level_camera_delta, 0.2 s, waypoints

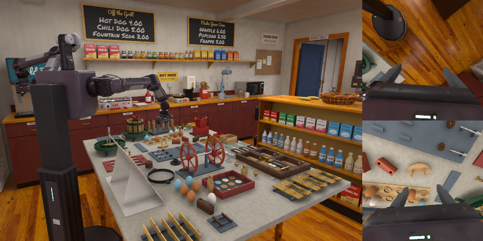R -162 472 1747, -15 98 12, -63 0 -78, 74. L -1153 219 1649, 0 100 0, -96 0 27, 110. Base. Camera 621, 0 22 98, 100 1 0

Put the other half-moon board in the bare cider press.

R515528506501499499500 L500499500500500500500 B500500500
